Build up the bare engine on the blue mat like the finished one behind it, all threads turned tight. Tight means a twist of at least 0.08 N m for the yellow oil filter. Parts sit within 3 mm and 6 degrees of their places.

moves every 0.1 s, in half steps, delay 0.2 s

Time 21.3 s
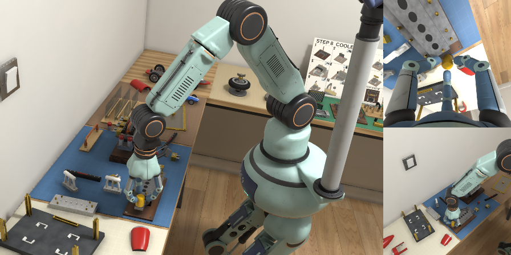C532 R491696461501600500548500412030t500477647i520512647m480512647e542568489

R500500500500388500500
R500500500500388500500t500506500i496497500m504498500
R500500500500388500500
R500500500502398501500t500506500i496497500m504497500
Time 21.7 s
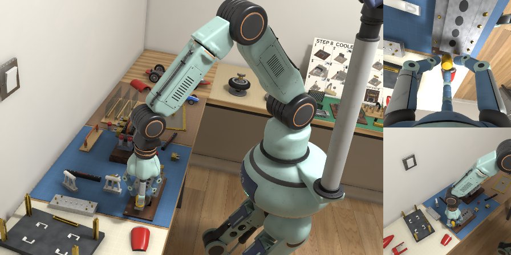C532 R491696461500600500597500477029t500478647i519512647m480511647e542568489

R500504500502436501500t500501499i496497500m504497500
R502508501500476500500i496498500m501500500
R502508501t500503499i499499499m503500499
Rt500508497i494497496m508497496
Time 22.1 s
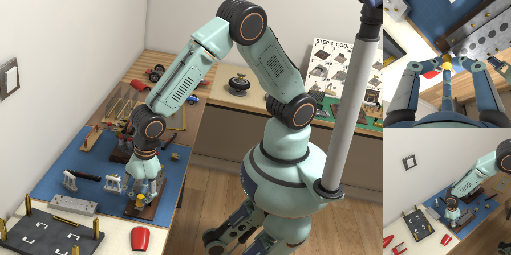C532 R491696461500600500596500526022t500481647i516509647m483509647e542568489

Rt500512496i490495494m512493494
Rt500514494i486493493m515491492
R500500500500508500500i487493493
R502500501500546500500
R502500501500588500500t500511496i489494495m511491494
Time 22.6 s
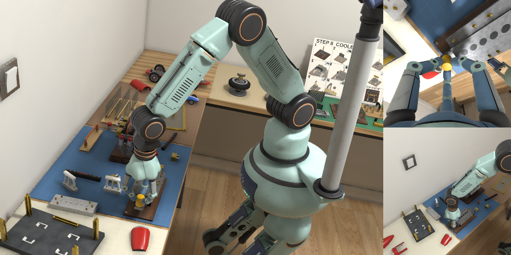C532 R491697461500600500597500526020t500482647i515508646m484510647e542568489

R500500500498606499500t500510496i491495495m510492494
R500500500498612499500i489494495m511491494
R500500500500614500500t500512495i488493494m513490493
R500500500500614500500i487492493m514490492
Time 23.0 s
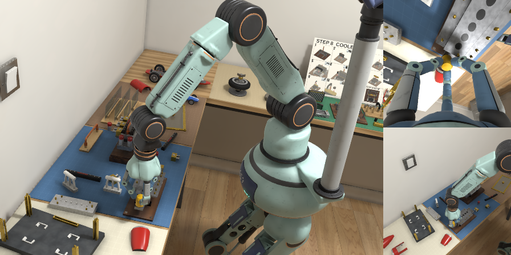C532 R491697461500600500593500464020t500482647i515509646m484510647e542568489

R500500500498612499500
R499500502498610499500m514489492
R499500502498612499500
R500500500498612499500
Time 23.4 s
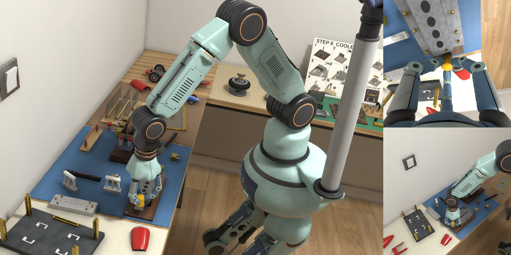C532 R491697461500600500535500406019t500483647i514509646m484510647e542568489

R499500502500612500500
R499500502500610500500
R499500502498612499500
R499500502498612499500
